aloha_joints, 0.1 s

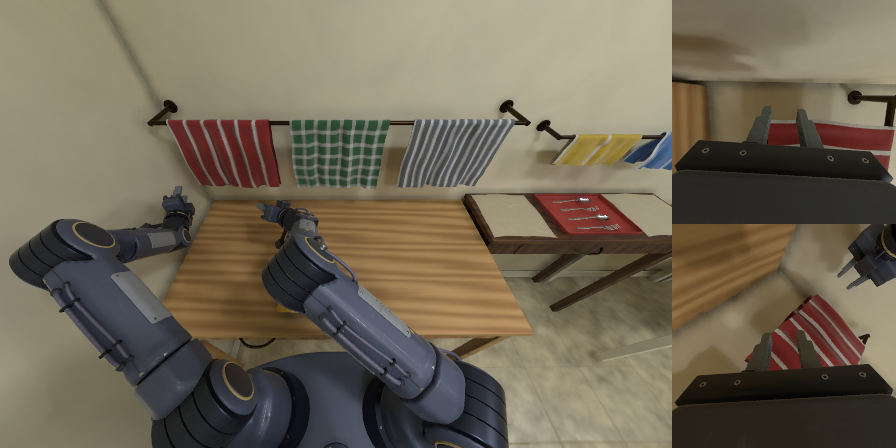R joints -61 81 -50 78 -26 -41 -87, 617 250 1040, 65 71 -27, -44 64 63, 33. L joints 41 49 6 81 -25 -47 82, 669 565 1055, 94 33 -1, 3 -6 100, 33. Torso joints 586. Base. Head 0 49. Camera 52 3 1597, 66 0 -75, 0 -100 0
[0.711, 0.853, 0.113, 1.408, -0.444, -0.822, 1.426, 0.30, -1.066, 1.412, -0.864, 1.369, -0.453, -0.713, -1.518, 0.30, 0.586, 0.000, 0.000, 0.000, 0.000, 0.851]

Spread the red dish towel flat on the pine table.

[0.733, 0.918, 0.132, 1.367, -0.500, -0.916, 1.457, 0.30, -1.060, 1.472, -0.932, 1.358, -0.356, -0.781, -1.642, 0.30, 0.586, 0.000, 0.000, 0.000, -0.002, 0.851]
